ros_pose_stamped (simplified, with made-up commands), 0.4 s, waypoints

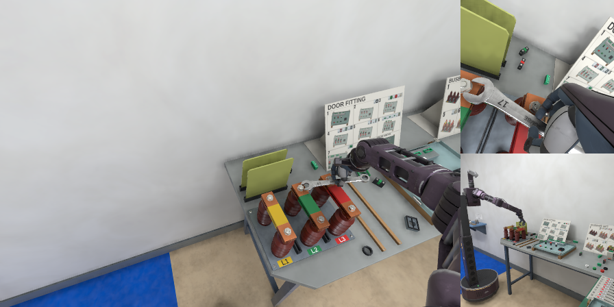R 495 -427 187, -32 12 -94, 92 -19 -34, 5, tips 14 26 91, 15 49 90, 5 38 53, -9 36 48, -18 32 46. Base. Head -9 49. Camera 129 -16 821, 65 -10 -75, -15 -99 0
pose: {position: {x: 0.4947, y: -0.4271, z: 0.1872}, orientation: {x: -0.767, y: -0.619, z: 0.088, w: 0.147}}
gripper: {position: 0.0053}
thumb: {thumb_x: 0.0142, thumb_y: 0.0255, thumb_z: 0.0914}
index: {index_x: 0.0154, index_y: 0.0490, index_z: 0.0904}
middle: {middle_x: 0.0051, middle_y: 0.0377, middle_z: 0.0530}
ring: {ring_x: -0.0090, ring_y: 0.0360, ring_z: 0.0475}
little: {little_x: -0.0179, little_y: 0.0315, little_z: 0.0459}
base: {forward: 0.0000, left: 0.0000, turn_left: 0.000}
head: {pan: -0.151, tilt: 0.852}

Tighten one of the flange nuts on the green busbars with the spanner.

pose: {position: {x: 0.4941, y: -0.4210, z: 0.1879}, orientation: {x: -0.766, y: -0.619, z: 0.088, w: 0.148}}
gripper: {position: 0.0000}
thumb: {thumb_x: 0.0157, thumb_y: 0.0342, thumb_z: 0.0865}
index: {index_x: 0.0166, index_y: 0.0421, index_z: 0.0875}
middle: {middle_x: 0.0051, middle_y: 0.0373, middle_z: 0.0535}
ring: {ring_x: -0.0087, ring_y: 0.0357, ring_z: 0.0471}
little: {little_x: -0.0174, little_y: 0.0315, little_z: 0.0461}
base: {forward: 0.0001, left: 0.0000, turn_left: 0.000}
